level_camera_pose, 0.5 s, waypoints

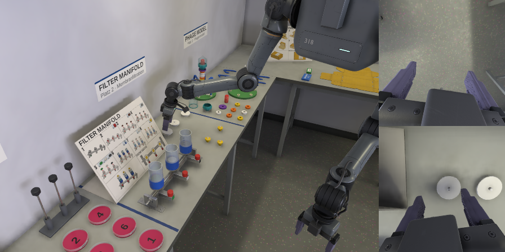R -121 833 1255, -18 98 3, 20 0 98, 71. L 411 843 564, 0 100 0, -65 0 76, 94. Base. Camera 904, 0 56 83, 100 0 0
R470708564482598503520500598071 L603711391500600500435500576094 B500500500

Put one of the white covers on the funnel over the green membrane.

R468711568480598504517500598071
